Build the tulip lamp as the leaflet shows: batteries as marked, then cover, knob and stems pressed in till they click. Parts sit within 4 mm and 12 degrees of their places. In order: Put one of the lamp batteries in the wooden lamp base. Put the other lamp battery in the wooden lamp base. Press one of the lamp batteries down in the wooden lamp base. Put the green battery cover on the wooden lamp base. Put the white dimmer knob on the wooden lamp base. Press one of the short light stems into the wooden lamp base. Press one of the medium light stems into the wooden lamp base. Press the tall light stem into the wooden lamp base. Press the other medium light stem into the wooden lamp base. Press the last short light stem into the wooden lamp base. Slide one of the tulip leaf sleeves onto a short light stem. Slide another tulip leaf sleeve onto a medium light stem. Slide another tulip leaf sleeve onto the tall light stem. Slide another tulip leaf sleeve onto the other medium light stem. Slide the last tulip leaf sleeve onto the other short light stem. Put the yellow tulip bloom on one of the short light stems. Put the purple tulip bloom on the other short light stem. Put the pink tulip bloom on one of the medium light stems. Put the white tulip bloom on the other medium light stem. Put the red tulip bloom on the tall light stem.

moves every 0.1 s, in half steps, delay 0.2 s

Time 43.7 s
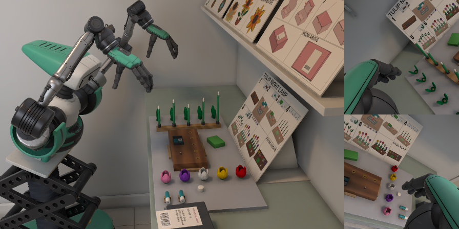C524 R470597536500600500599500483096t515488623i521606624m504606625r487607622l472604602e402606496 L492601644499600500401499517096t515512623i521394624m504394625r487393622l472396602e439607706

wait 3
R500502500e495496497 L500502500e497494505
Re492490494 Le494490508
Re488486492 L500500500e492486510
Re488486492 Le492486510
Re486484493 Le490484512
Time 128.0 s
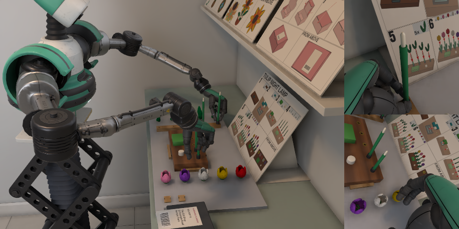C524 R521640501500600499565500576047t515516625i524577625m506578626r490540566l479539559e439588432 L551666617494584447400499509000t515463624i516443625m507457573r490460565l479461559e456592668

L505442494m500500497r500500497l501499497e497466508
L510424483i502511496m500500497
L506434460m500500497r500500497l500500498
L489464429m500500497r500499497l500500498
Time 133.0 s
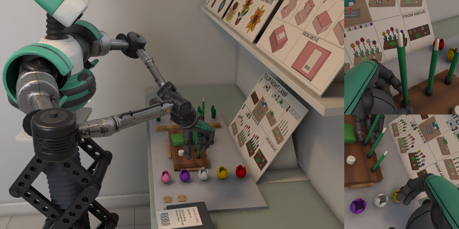C524 R521640501500600499565500576047t515516625i524577625m506578626r490540566l479539559e439588432 L522662565501584445401507509012t515472624i515434625m507456569r490459562l478461556e460593664

L499480514r500500502l500500502
L500458524r500500502l500500502
L499430528r500500502e482448524
L500408524500500502500
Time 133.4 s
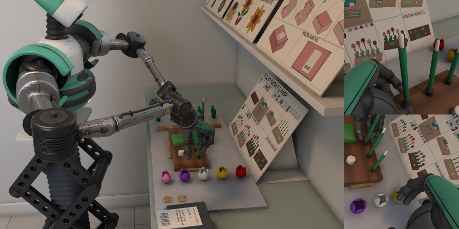C524 R521640501500600499565500576047t515516625i524577625m506578626r490540566l479539559e439588432 L522660566501584445401507509012t515472624i516434625m506457574r490460564l479462558e460592665

L502394520
L504394522502500504500
L513416549502502504500
L522446581501502506500
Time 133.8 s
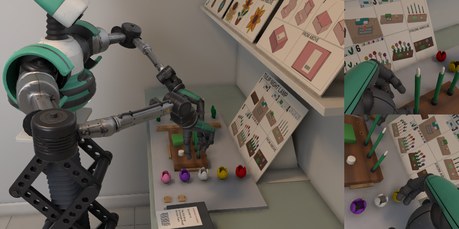C524 R521640501500600499565500576047t515516625i524577625m506578626r490540566l479539559e439588432 L523644571500584445401506509012t515472624i516434625m507457574r490460566l479461559e455582670

L530476605
L529492611500500504500
L531500614502500504500
L531500614
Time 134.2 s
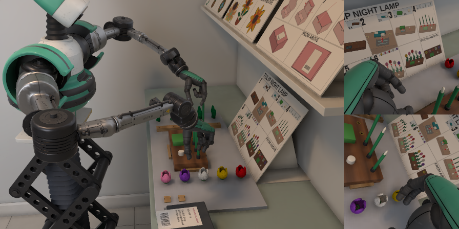C524 R521639501500600500565500576047t515516625i524577625m506578626r490540566l479539559e439588432 L527632588497584446400503509012t515472624i516434625m507457574r490460566l479461559e443576676

L531502614502500504500
L528510609
L523538591
L516572566502502502500e510506497
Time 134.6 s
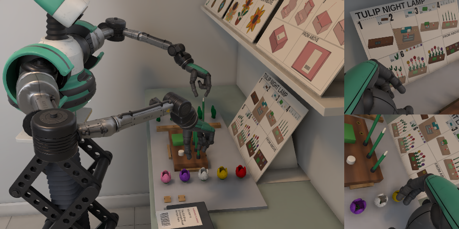C524 R521640501500600499565500576047t515516625i524577625m506578626r490540566l479539559e439588432 L533632608495584447400500509012t515472624i516434625m507457574r490460566l479461559e438578678

L509596535
L505596513
L500582502
L498554500
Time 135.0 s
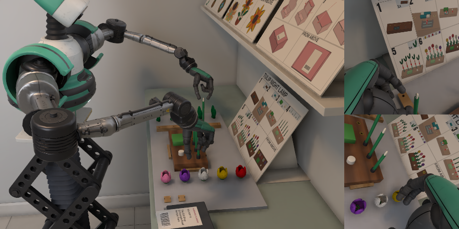C524 R521639501500600499565500576047t515516625i524577625m506578626r490540566l479539559e439588432 L536644622494584447401499510012t515472624i516434625m507457574r490460566l479461559e439579678

L498526500
hold
hold
hold
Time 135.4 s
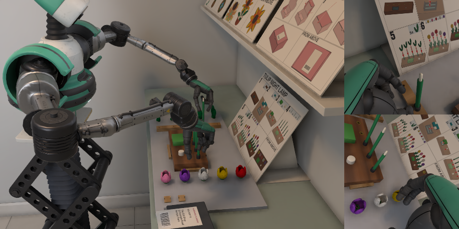C524 R521640501500600499565500576047t515516625i524577625m506578626r490540566l479539559e439588432 L536656622493584447401498510012t515472624i516434625m507457574r490460566l479461559e442582677

hold
L501512492
L500524484
L498534478
L496536478
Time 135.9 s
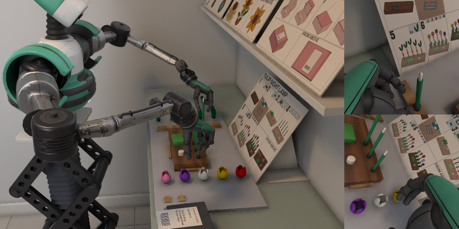C524 R521639501500600499565500576047t515516625i524577625m506578626r490540566l479539559e439588432 L536658621494585447400499510012t515472624i516434625m507457574r490460566l479461559e443583676

L498532480
L498524484
L499512490500500498500
hold
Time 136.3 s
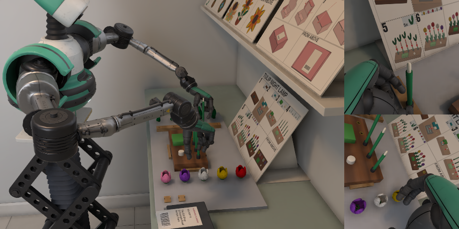C524 R521640501500600499565500576047t515516625i524577625m506578626r490540566l479539559e439588432 L536664617494584447400499510012t515472624i516434625m507457574r490460566l479461559e446585675

hold
hold
Lt500495500i500504500
hold
Lt500495500i500504500
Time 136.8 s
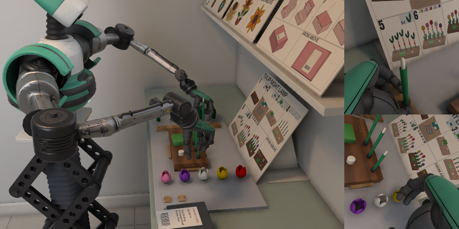C524 R521639501500600499565500576047t515516625i524577625m506578626r490540566l479539559e439588432 L536665616494585447400499510012t515472624i516434625m507457574r490460566l479461559e446585674

Lt500495500i500504500
Lt500496500i500504500
Lt500495500i500505500
Lt500495500i501505500
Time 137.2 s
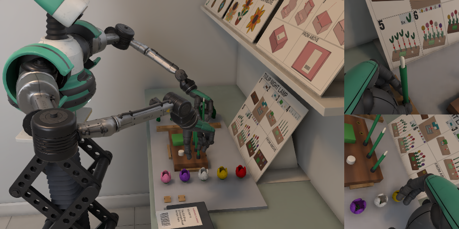C524 R521640501500600499565500576047t515516625i524577625m506578626r490540566l479539559e439588432 L536665616494585447400499510004t515467625i516439625m507457574r490460566l479461559e446585674

Lt499500500
Lt500496498i501504498m500500499
Lt501491497i501507497m500500497r500500497l500499498
Lt501487495i501509496l501500497
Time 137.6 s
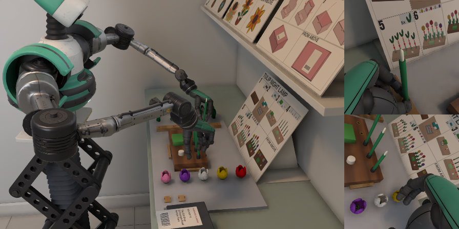C524 R521639501500600499565500576047t515516625i524577625m506578626r490540566l479539559e439588432 L536665616494585447400499510000t515464625i516443626m507457574r490460566l479461559e446585674

L500500500t501488496m500500497r500500497l501499497
L500488500m500500497r500500497l501499497
L500468500i502510497m500500497r500500497e493480505
L505450490m500500497r500500497l500500498
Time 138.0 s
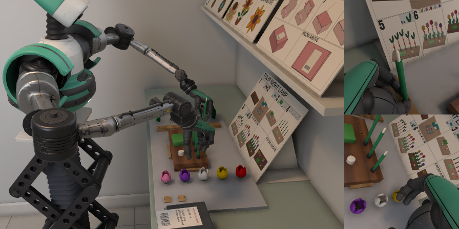C524 R521640501500600499565500576047t515516625i524577625m506578626r490540566l479539559e439588432 L536665616494585447400499510000t515462624i516443625m507456571r490460563l479461557e446585674

L517442471m500500497r500500497l500500498
L510454443
L486476414m500500497r500499498l500499498
L460494398500500502500e515494491
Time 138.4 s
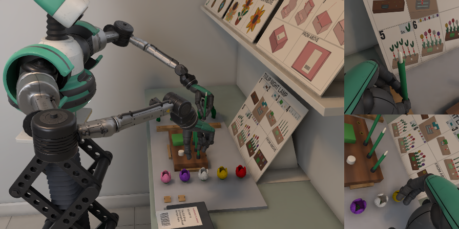C524 R521639501500600499565500576047t515516625i524577625m506578626r490540566l479539559e439588432 L538656613495585447400500510000t515462624i517443625m507456567r490460559l479460553e447580674

L448498393e511512493
L445500398t503489496m500499498r499499498l500499499e511522493
L447500401e517522490
L458504418e519522488
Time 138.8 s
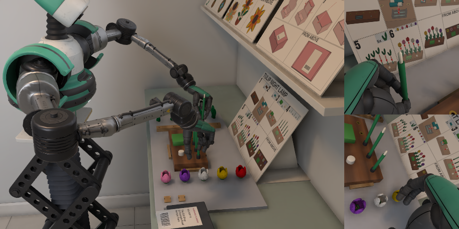C524 R521639501500600499565500576047t515516625i524577625m506578626r490540566l479539559e439587432 L531654595494585447400499510000t515462624i517443625m507456565r490459558l479459552e450579673

L471512443e517520488
L485516470e511514493
L493510489e504508496
Le502502498
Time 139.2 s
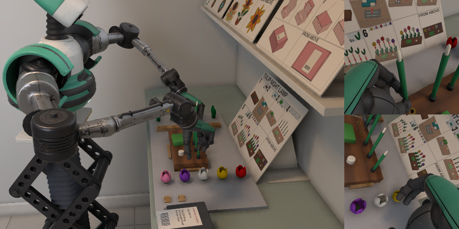C524 R521640501500600499565500576047t515516625i524577625m506578626r490540566l479539559e439588432 L523655579494585447400499509000t516462624i517443625m507455563r490458556l478458551e453584671

hold
hold
L498508502499500488500
L494516501500500476500
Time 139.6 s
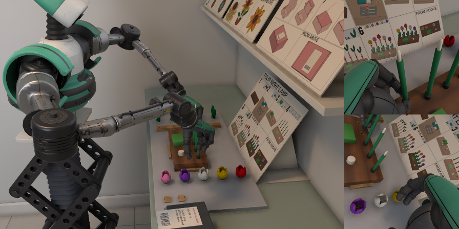C524 R521639501500600499565500576047t515516625i524577625m506578626r490540566l479539559e439588432 L522657578494585447400499509000t516462624i517443625m507455563r490458556l478458551e454585670

L492524501500500480500
L496522502
L500524500
L502524500
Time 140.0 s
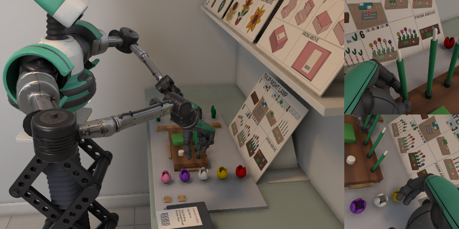C524 R521640501500600499565500576047t515516625i524577625m506578626r490540566l479539559e439588432 L521659578503585447401510509000t516462624i517443625m507455563r490458556l478458551e451589671

L500524500
L500528502
Lt499491497r500499500
hold
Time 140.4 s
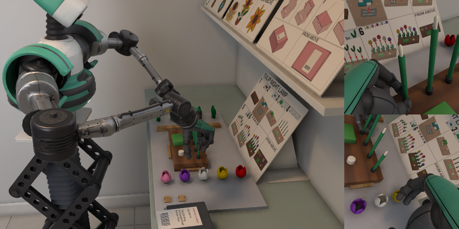C524 R520639501500600499565500576047t515516625i524577625m506578626r490540566l479539559e439588432 L521663578504584446401511510000t518462623i517443625m507455563r490458556l478458551e451592671

L502514498
L502506498
L502500498
L502494498
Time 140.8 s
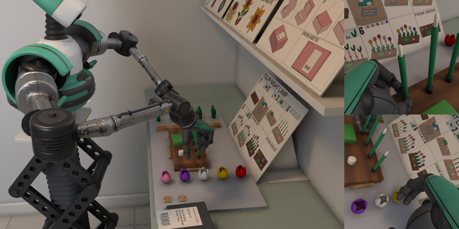C524 R520639501500600499565500576047t515516625i524577625m506578626r490540566l479539559e439588432 L521663578504584446401511509000t519461623i517443625m507455563r490457556l478458551e451592671

hold
L502496500
hold
hold
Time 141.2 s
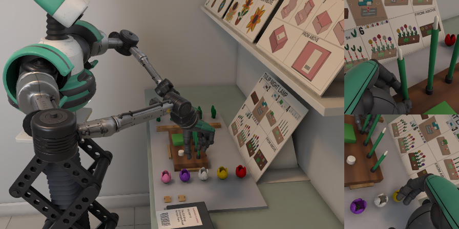C524 R521640501500600499565500576047t515516625i524577625m506578626r490540566l479539559e439588432 L521662578504585447401510509000t517462624i517444625m507455563r490457556l478458551e451591671

Lt501488497
Lt500494498i500505498
Lt500500499i500499500
Lt500501500
Lt500501500i500498500
Lt500501500i500498500
Lt501502500i500497500
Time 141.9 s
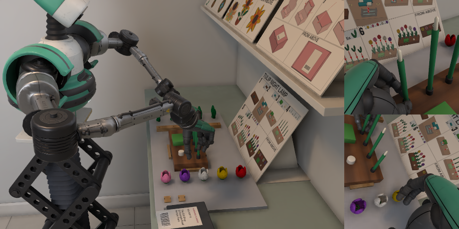C524 R521639501500600499565500576047t515516625i524577625m506578626r490540566l479539559e439588432 L521662578504585447401510509001t516465624i516443625m507455563r490457556l478458551e451591671

Lt500507500i499493500m500501504r500501502l501502502
Lt499507500r500502506l501503503
Lt499505500i499495500m500502505l500502505
Lm499500506l500501504
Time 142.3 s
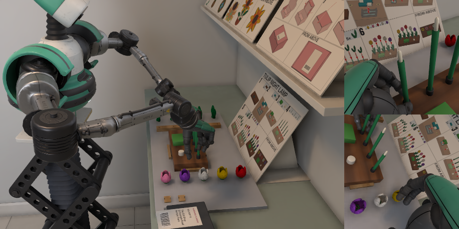C524 R521639501500600499565500576047t515516625i524577625m506578626r490540566l479539559e439588432 L521662578504585447401510509008t517470624i516437625m507456565r490458558l479459552e451591671

L499490506t499500500r500500502
L498472516m500499504r500500502l501500502
L498446524r500500502
L498424526500500502500m500500502r500500502l501500502e474454520
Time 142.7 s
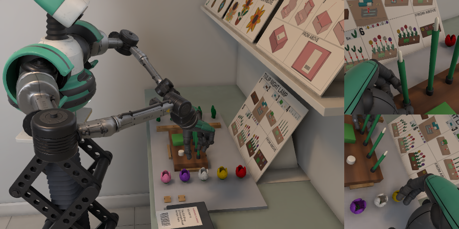C524 R521640501500600499565500576047t515516625i524577625m506578626r490540566l479539559e439588432 L521662578504585447401510509013t516473624i515433625m506457571r490459562l478461557e451591671

L497410528500500504500r500500502l500500502e470444521
L499406536501500506500e462454520
L499426556501500508500e450468523
L500458584499500510500
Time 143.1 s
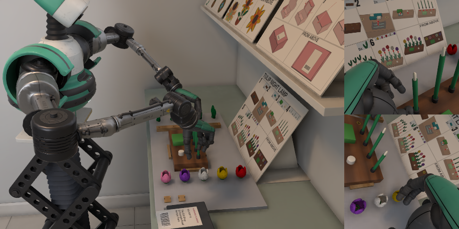C524 R521639501500600499565500576047t515516625i524577625m506578626r490540566l479539559e439588432 L521648583503585447401509509012t515473624i515433625m506457574r490459565l479461559e446583675

L498486604499502510500
L499496612499502508500
L500510608499502506500
L498528602499500506500
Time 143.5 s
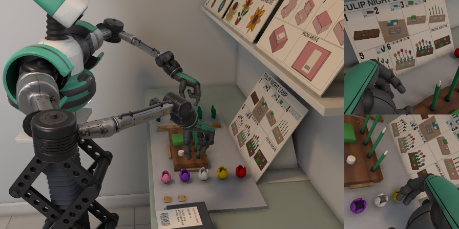C524 R521640501500600500565500576047t515516625i524577625m506578626r490540566l479539559e439588432 L521638598498585447400504509012t515473624i515433625m506457574r490459566l478461560e433579680

L499552578501500506500
L500574546
L500580518
L500564504
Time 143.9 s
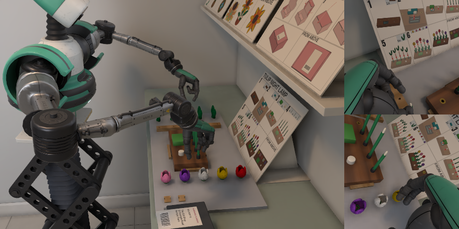C524 R521639501500600499565500576047t515516625i524577625m506578626r490540566l479539559e439588432 L520643618495584447400500509012t515473624i515433625m506457574r490459566l478461560e425581682

L500536500
L498514500
hold
L498500500
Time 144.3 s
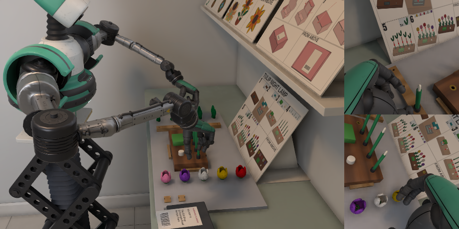C524 R521640501500600499565500576047t515516625i524577625m506578626r490540566l479539559e439588432 L520656621494585447400499509012t515473624i515433625m506457574r490459566l478461560e428582681

hold
L500502498
L499512492
L498524484
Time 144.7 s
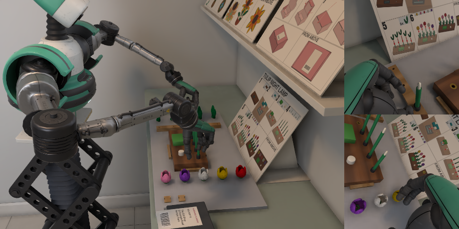C524 R521640501500600499565500576047t515516625i524577625m506578626r490540566l479539559e439588432 L520656621494585447400499509012t515473624i515433625m506457574r490459566l478461560e428582681

L498532480
L498534478500500498500
L498530482
L497524486
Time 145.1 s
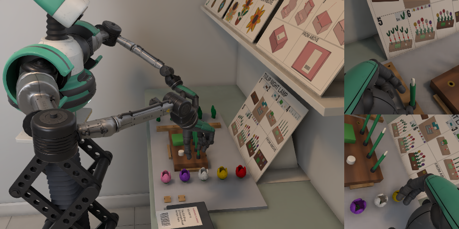C524 R521639501500600499565500576047t515516625i524577625m506578626r490540566l479539559e439588432 L520661617494585447400499509012t515473624i515433625m506457574r490459566l478461560e431582680

L499512492
hold
L500500500
hold
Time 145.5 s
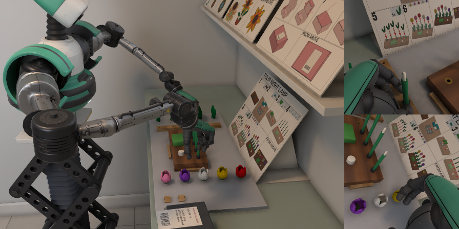C524 R521640501500600499565500576047t515516625i524577625m506578626r490540566l479539559e439588432 L520665615495585447400500509012t515473624i515433625m506457574r490459566l478461560e434583679

hold
Lt500495500i500504500
hold
Li500505500
Lt500496500i500505500
Lt500496500i500505500
Lt500496500i501505500
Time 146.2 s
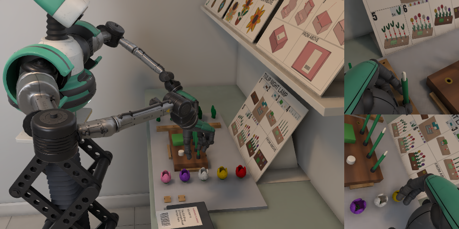C524 R521640501500600499565500576047t515516625i524577625m506578626r490540566l479539559e439588432 L520665615495585447400500509006t515468624i516437625m506457574r490459566l478461560e434583679

Lt500496500i501505500
Lt500496500i501505500
Lt500497499i500503499
Lt501493497i501507497m500500498r500500498l500499498
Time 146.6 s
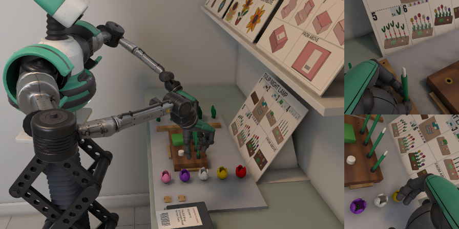C524 R521640501500600499565500576047t515516625i524577625m506578626r490540566l479539559e439588432 L520665615495585447400500509000t515464625i516443626m506457574r490459566l478461560e434583679

Lt501488495i502511495m500500497r500500497l501500497
Lt501489496m500500497r500500497l501499497
L500490500m500500497r500500497l501499497
L500474500t501489497m500500497r500500497
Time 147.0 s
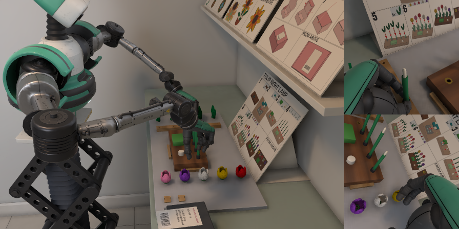C524 R521640501500600499565500576047t515516625i524577625m506578626r490540566l479539559e439588432 L520665615495585447400500509000t515463624i516444625m506456572r490459564l478461558e434583679

L501462492m500500497r500500497l500500498
L500460476m500500497r500500497l500500498
L501468450e518488496
L503482426m500500497r500499497l500499498
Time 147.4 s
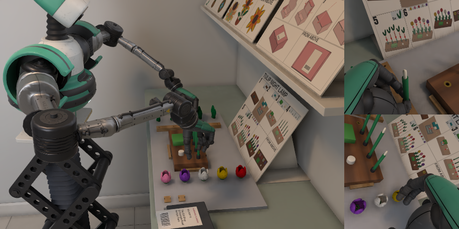C524 R521639501500600499565500576047t515516625i524577625m506578626r490540566l479539559e439588432 L520660614495585447400500509000t515463624i517444625m506456568r490459560l479460554e432582680

L506492414
L504498414498500502500m500500497l500499498
L503496430
L501498452m500499498r500499499
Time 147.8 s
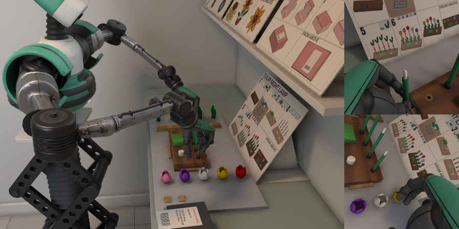C524 R521639501500600499565500576047t515516625i524577625m506578626r490540566l479539559e439588432 L520657602495585448400500510000t515463624i517444625m506456565r490459557l478459552e439581678

L500498474
L499498488
hold
L500500500
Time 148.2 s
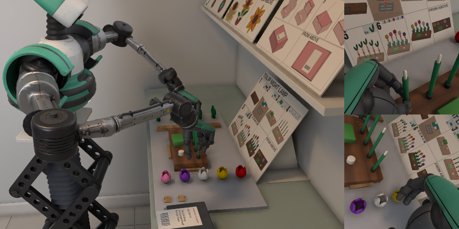C524 R521640501500600499565500576047t515516625i524577625m506578626r490540566l479539559e439588432 L521657591494584447400499509000t515463624i517444625m506455563r490458556l478459551e445582675

hold
hold
L500506502498500498500
L498514502
L498520502498500498500
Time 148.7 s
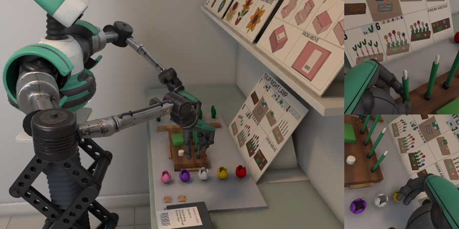C524 R521640501500600499565500576047t515516625i524577625m506578626r490540566l479539559e439588432 L521657591494584447400499509000t515463624i517444625m506455562r490458556l478459551e445582675

L498522502
L500524502
L500524500
L500522500
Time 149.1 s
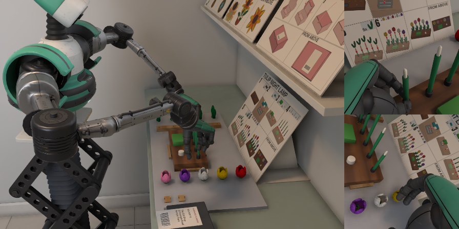C524 R521640501500600499565500576047t515516625i524577625m506578626r490540566l479539559e439588432 L520661591495584446400501509000t515463624i517444625m506455562r490458556l478459551e445584675

L500524502
L500524502
hold
L500512500
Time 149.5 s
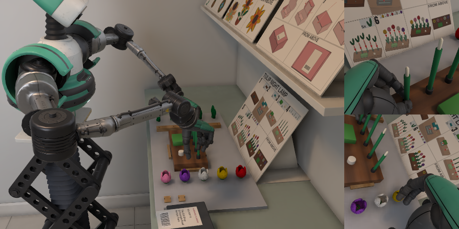C524 R520639501500600499565500576047t515516625i524577625m506578626r490540566l479539559e439588432 L520663591496583445400502509000t517463624i517445625m506455562r490458556l478459551e446585675

L500504500
L500498500
L500492500
hold
